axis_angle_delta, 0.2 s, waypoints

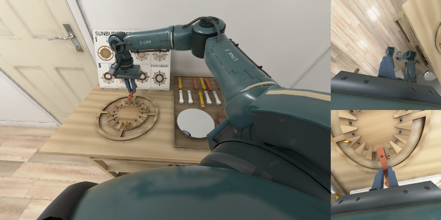R 559 -193 862, 0 1 -100, 66 75 0, 13. L 328 247 975, -2 -1 -100, -3 -100 1, 0. Base. Head -37 46. Camera 94 -49 1188, 56 -42 -72, -61 -80 0

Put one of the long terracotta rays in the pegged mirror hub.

right position: -0.1 0.1 -2.3; gripper: 0.0
left position: 0.1 -0.1 0.0; gripper: 0.0
base: 0.0 0.0 0.0
